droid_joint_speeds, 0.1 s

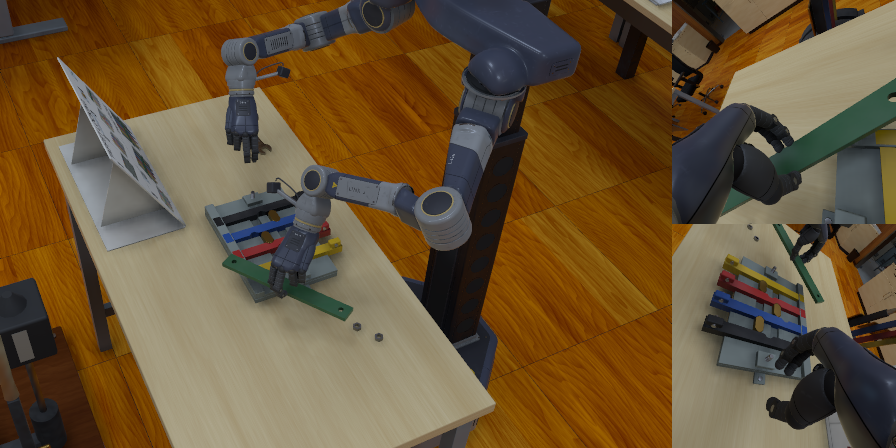R joints 69 53 -81 99 81 -77 -46, 438 -200 972, -1 0 -100, 36 93 0, 35, tips 14 22 124, 24 71 125, 7 71 126, -10 40 66, -22 39 59. L joints 38 77 -109 96 36 -82 105, 522 197 933, 0 3 -100, -83 -56 -2, 30, tips 15 -24 124, 24 -69 126, 7 -69 125, -10 -42 56, -22 -41 51. Torso joints 665. Base. Camera 1056 1321 2307, -36 -63 -69, -89 45 5

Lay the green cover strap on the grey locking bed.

[0.00, 0.00, 0.00, 0.00, 0.00, 0.00, 0.00, 0.64, 0.000, 0.000, 0.000, 0.000, 0.000, 0.000, 0.000, 0.000, 0.000, 0.000, 0.000, 0.000, 0.000, 0.000, 0.000, -0.43, -0.03, -0.05, 0.18, -0.09, -0.01, -0.10, 0.84, 0.000, 0.000, 0.000, 0.000, 0.000, 0.000, 0.000, 0.000, 0.000, 0.000, 0.000, 0.000, 0.000, 0.000, 0.000, 0.002, 0.000, 0.000, 0.00]
